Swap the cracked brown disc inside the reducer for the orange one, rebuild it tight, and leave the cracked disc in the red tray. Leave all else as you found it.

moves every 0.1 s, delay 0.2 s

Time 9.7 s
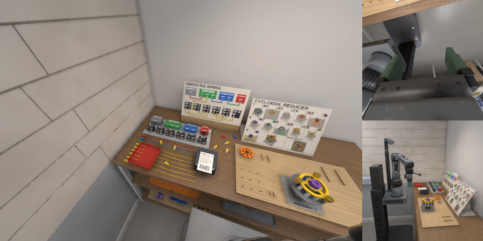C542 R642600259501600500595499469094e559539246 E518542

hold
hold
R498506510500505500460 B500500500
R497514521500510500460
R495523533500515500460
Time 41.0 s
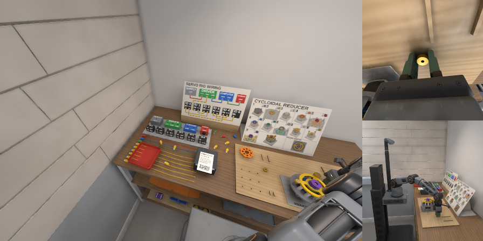C542 R690670311501600500595499468030e617592277 E518542

R500484500
R499468500
R497456501
R493451501500499500500
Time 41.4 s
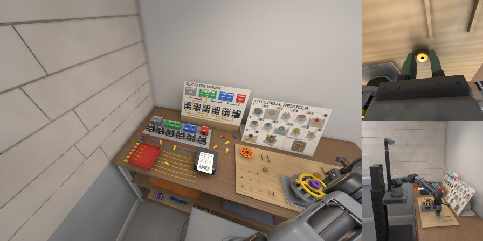C542 R690666311501600500595499468031e617590277 E518542

R483451502500497501500
R472455503500495501500
R461465505500492500500
R454476506500491500500
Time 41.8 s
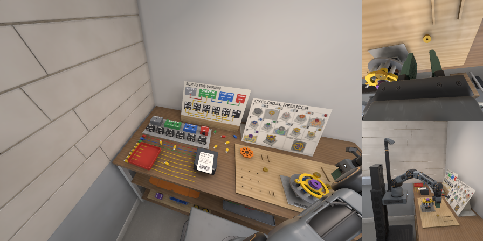C542 R685645311500600500596500471031e611579276 E518542

R453487505500491501500
R457496505500492501500
R470505504500494500500
R483510502500496500500
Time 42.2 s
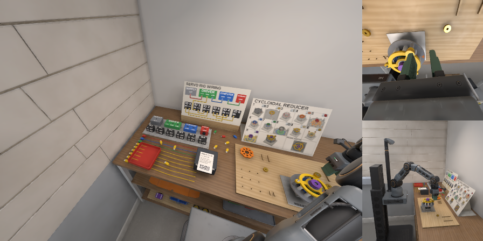C542 R666636314501600500599499483031e598561273 E518542

R493509501
R498504500
hold
hold
